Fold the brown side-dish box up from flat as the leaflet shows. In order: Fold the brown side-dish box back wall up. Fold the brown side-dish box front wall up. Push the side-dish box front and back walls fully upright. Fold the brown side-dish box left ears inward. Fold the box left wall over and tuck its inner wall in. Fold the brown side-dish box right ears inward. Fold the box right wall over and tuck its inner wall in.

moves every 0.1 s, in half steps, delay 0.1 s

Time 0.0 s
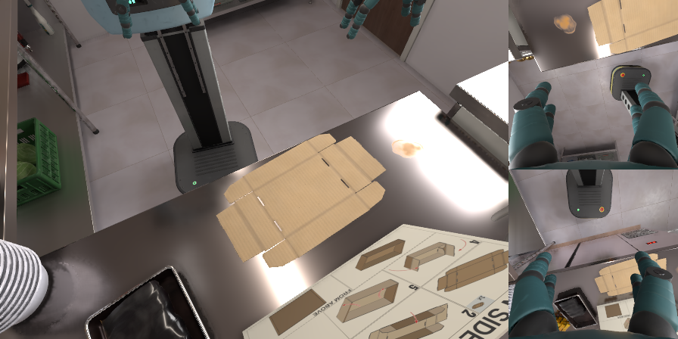C559 R445567378499600500598500521112t519434631i519566631m481566631r481434631e373523355 L553579384500600500402500479112t519566631i519434631m481434631r481566631e542525460

R497500503 L497498503
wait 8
R494500497t500501500i500499500m500499500r500501500 L493500499t500499500i500501500m500501500r500499500
R478508482500500497500t500512500i500488500m500488500r500512500 L473502491499500501500t500488500i500512500m500512500r500488500
R458520463500500494500 L446504476499500504500
R434532439501500493500t500511500i500489500m500489500r500511500 L412506459499500507500t500489500i500511500m500511500r500489500
R414544420501500493500t500510499i500490499m500490499r500510499 L384510447499500510500t500489500i500511500m500511500r500489500
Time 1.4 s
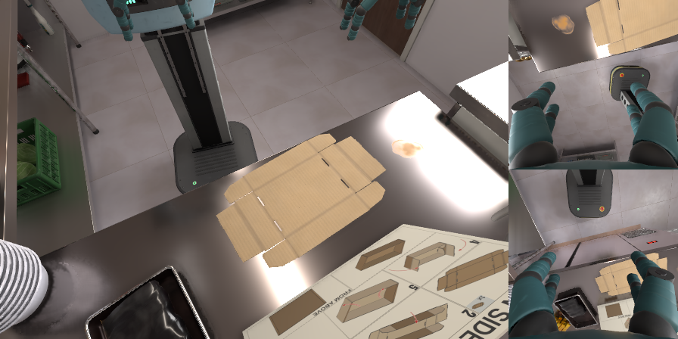C559 R442568375501600500598499521095t519445631i519556632m481556632r481444632e366526354 L549579382499600500402499479096t519555631i519444631m481444631r481556631e543526457

R401550407501500493500t500511498i500490500m500490500r500510500 L369512440497500511500t500489500i500511500m500511500r500489500e506486439
R396554403501500493500t500511493i500489495m500489495r500511495 L363514438497500511500t500489500i500511500m500511500r500489500e494470431
R395554404500502494500t500515486i500488489m500488489r500512489e379556516 L359514436496500510500t500489500i500511500m500511500r500489500e483456423
R393554403500502494500t500516483i500485484m500485484r500515484e386554526 L359514436496500513500t500489500i500511500m500511500r500489500e476450416
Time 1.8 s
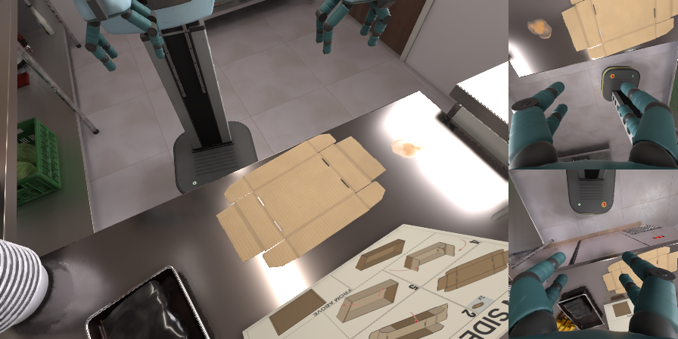C559 R430575362505600502598495521073t519456629i519546631m481546631r481454631e352534353 L533581373495600500402495479074t519544631i519454631m481454631r481546631e543523450

R393554403500502494500t500513486i500485484m500485484r500514484e392552535 L356514436496502513500t500489500i500511500m500511500r500489500
R393554400500500494500t500509490i500488487m500488487r500512487e402552539 L357514435496502513500t500488500i500511500m500511500r500489500
R393556400500500494500t500508495i500491491m500491491r500509491e412548543 L357514435496502513500t500488500i500512500m500512500r500488500
R396554403500500494500t500505498i500492495m500492495r500508495 L357514435496500513500t500487500i500512500m500512500r500488500e463480397
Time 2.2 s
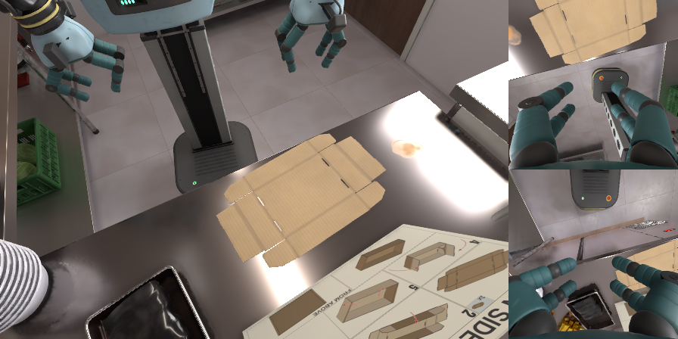C559 R413584345510600503597490520037t519474610i519528613m481528613r481472613e332544359 L509583362490599499403490480046t519529632i519467632m481467632r481533632e537513433

R409546415500500494500t500504500i500496498m500496498r500505498 L357514435496500513500t500487499i500513499m500513499r500487499e472504393
R427536432500502494500t500503500i500497499m500497499r500503499 L360514438496500513500t500494499i500513499m500513499r500487499e481524393
R452524457t500502499i500497499m500497499r500502499 L379514444495500514500t500495500i500506500m500506500r500494500e485532406
Rt500504497i500493496m500493496r500507496 L403510457496500513500i500505500m500505500r500495500e489532425
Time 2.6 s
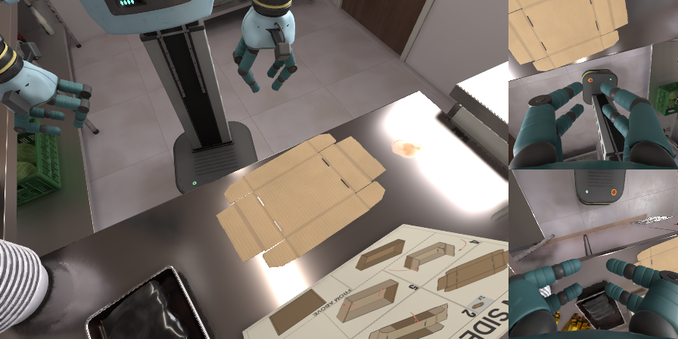C559 R399591332513599504597486520026t519480609i519522609m481522609r481478609e323549364 L488586352485599498403485480019t519516631i519482631m481482631r481518631e532514416

R490504493t500502499i500497499m500497499r500503499 L437506473496500510500t500497500i500504499m500504499r500496499
Rt500500501i500499501m500499501r500501501 Lt500489495i500517493m500517493r500483493
Lt500496498i500506498m500506498r500494498
Ri500501501m500501501 Lt500492497i500512495m500512495r500488495
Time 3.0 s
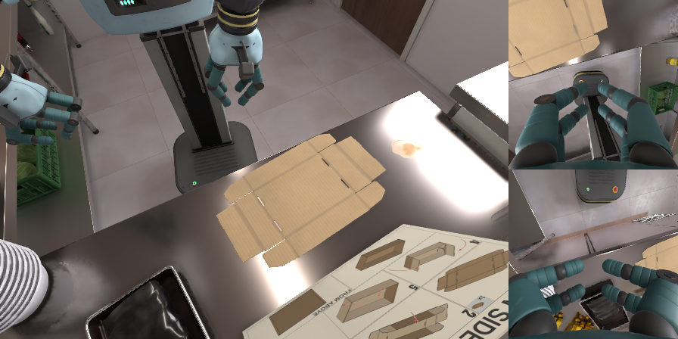C559 R397593330514599503597486520020t519482608i519518608m481518608r481481608e323549364 L478587347481598497404481480009t519512630i519487630m481487630r481513630e531516411

Rt500499500 Lt500506502i500493503m500494503r500506503
L501500501499500501500t500506502
Lm500493503r500507503
hold
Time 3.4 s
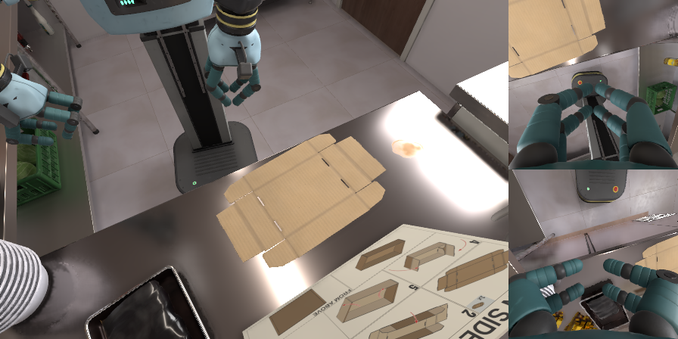C559 R397593330513599503597486520023t519480609i519519609m481519609r481480609e323549364 L477587347480598496404480480006t519512630i519490629m481490629r481510629e531517411

L500498503t500500501
Lt500500501
R500498503
R501498504 L500496503
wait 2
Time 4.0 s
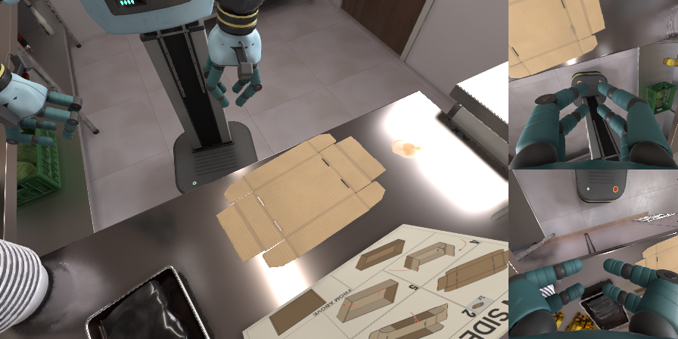C559 R397592330513599503597486520023t519480609i519519609m481519609r481480609e323549364 L477587347480598496404479480012t519514631i519486631m481486631r481514631e531517411

hold
hold
B503502503
B511508513
B522516526
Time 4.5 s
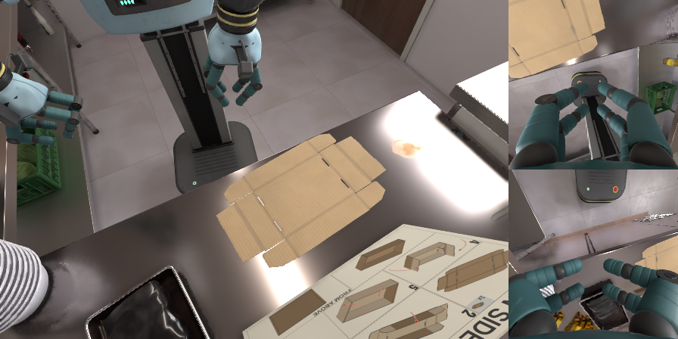C559 R398592331514599503597486520023t519480609i519519609m481519609r481480609e323549364 L478586347480598496404479480012t519514631i519486631m481486631r481514631e532517411

R508500497 B533525540
B542532550
B548537558
L503500503 B550539561
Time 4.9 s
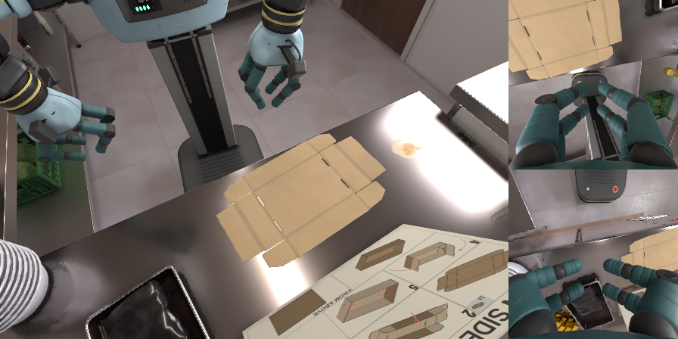C559 R421592319513599504594486530023t519480609i519519609m481519609r481480609e344549344 L499586343481598494407480470012t519514631i519486631m481486631r481514631e546517413

B549538560
B545535554
B539529546
B530522535
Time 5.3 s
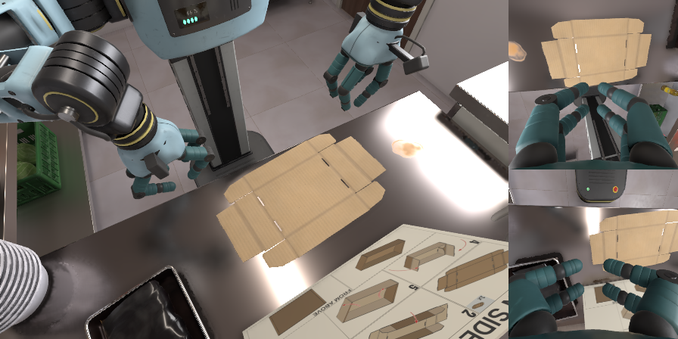C559 R462592304512599507588486545023t519480609i519519609m481519609r481480609e381549317 L535587342481598491413479455012t519514631i519486631m481486631r481514631e570517419

B518513522
hold
hold
hold
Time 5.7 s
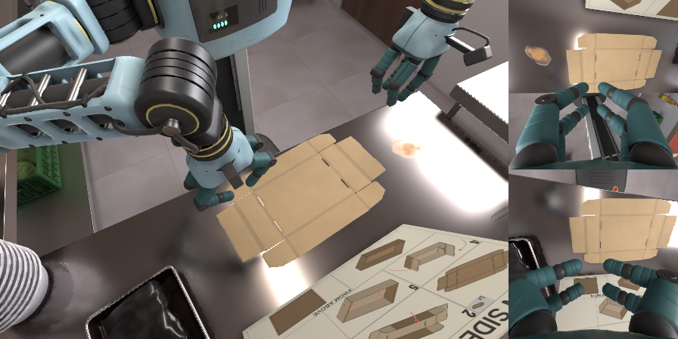C559 R481592301511599507585487551023t519480609i519519609m481519609r481480609e398549308 L551587343482598489417479449012t519514631i519486631m481486631r481514631e579516422

hold
hold
hold
hold
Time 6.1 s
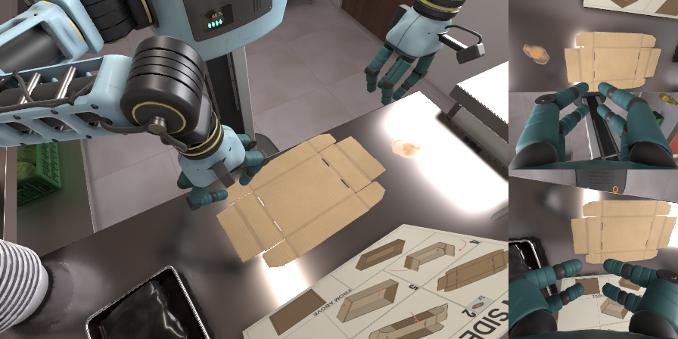C559 R479592301512599507585486551023t519480609i519519609m481519609r481480609e398549308 L549587343482598489416479449012t519514631i519486631m481486631r481514631e579517422

hold
hold
hold
hold
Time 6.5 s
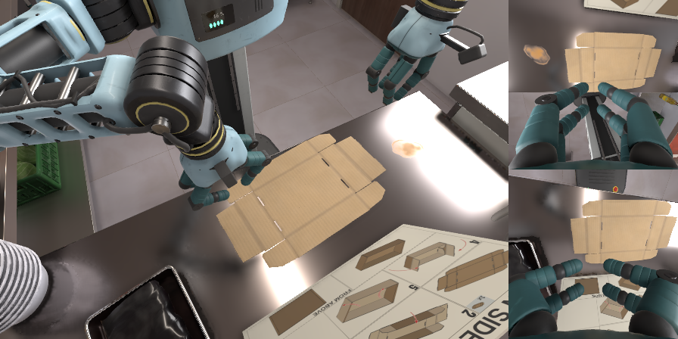C559 R479592301512599507585486551023t519480609i519519609m481519609r481480609e398549308 L549586343482598489416479449012t519514631i519486631m481486631r481514631e579517422

hold
hold
hold
R499502501 L499502501
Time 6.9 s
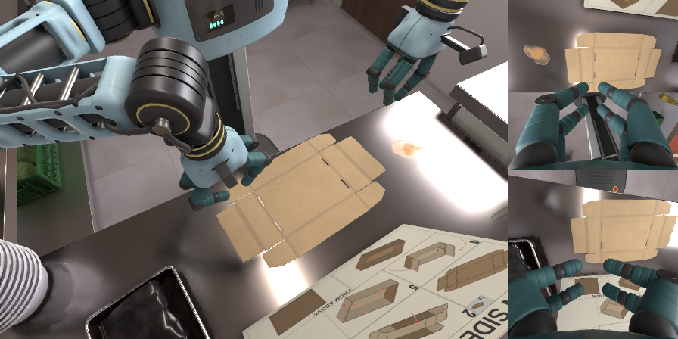C559 R479592301512599507585486551023t519480609i519519609m481519609r481480609e398549308 L549587343482598489416479449012t519514631i519486631m481486631r481514631e579517422

R499512501e501512499 L499512501e500514497
R499528501e503530500 L500528503e500530497
R500546503e501546499 L500546503e500546497
R500562503e501558499 L500562503e501556496
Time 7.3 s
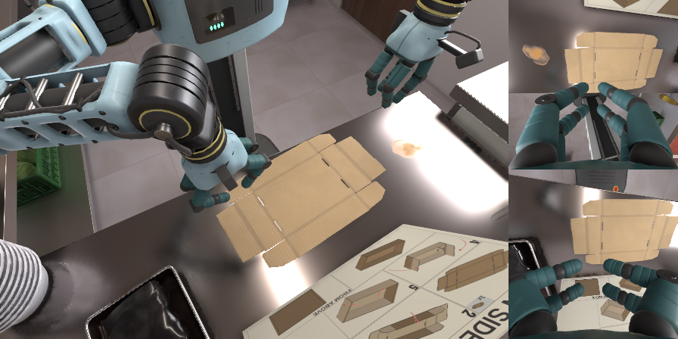C559 R479595301512599507585486551023t519480609i519519609m481519609r481480609e398550308 L549589343482598489416479449012t519514631i519486631m481486631r481514631e579518422

R500566503e501560499 L499566501e501560496
R499564501e501560499 L499564501e501560496
R499558501e501558499 L499560501e500558497
R499556501e501558499 L500556503e500558497
